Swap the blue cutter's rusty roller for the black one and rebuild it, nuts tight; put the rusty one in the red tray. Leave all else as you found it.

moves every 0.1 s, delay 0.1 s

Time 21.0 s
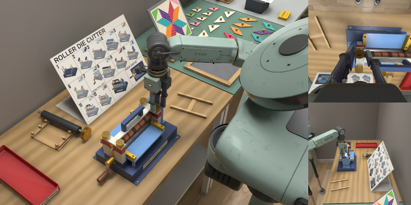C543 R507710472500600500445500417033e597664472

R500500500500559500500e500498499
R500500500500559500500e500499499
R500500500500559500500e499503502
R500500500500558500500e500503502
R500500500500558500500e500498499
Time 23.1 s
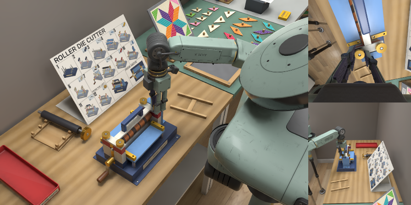C543 R507710472500600500434500575026e596667474

R500500501500442500500e497508504
R500500501500441500500e499503502
R499500501500441500500e501497499
R499500500501442500500e500498499
R500500500500441500500e500503501
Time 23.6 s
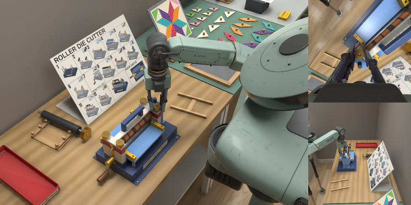C543 R507710472500600500403500474026e595671476

R500500500500440500500e501500500
R500500500500442500500e501498499
R500500500500441500500e500501500
R500500500500441500500e500500500
R500500500500440500500e501498499
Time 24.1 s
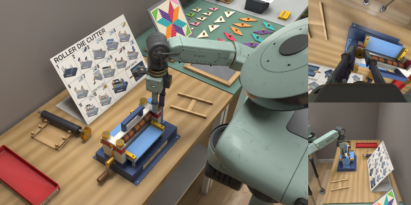C543 R507710472500600500469500405025e595671476

R500500500500441500500e500500500
R500500500500441500500e499500500
R500500500500441500500e500498499
R500500500500442500500e498499500
R500500500500441500500e498501501
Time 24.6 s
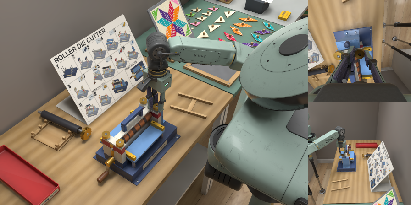C543 R507710472500600500580500440025e595671476

R500500500500441500500e499499500
R500500500500440499500e499497499
R499500500500441499500e498502502
R499500500500441500500e498503502
R499500500500441500500e498505503
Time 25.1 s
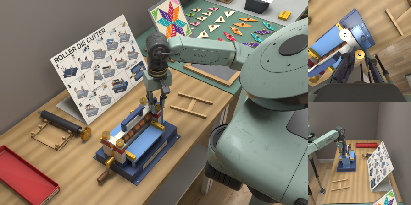C543 R507710472500600500589500546025e595671477

R499500500500446500500e499501501
R499500500500465500500
hold
R499500500500498500500
hold
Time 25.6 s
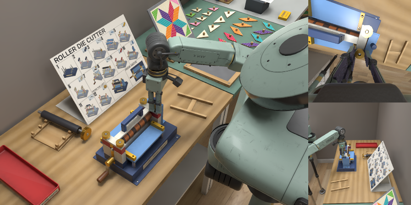C543 R508710472501600500533500594025e594673477

hold
R499500500500501500510
R499500500500501500507
hold
hold
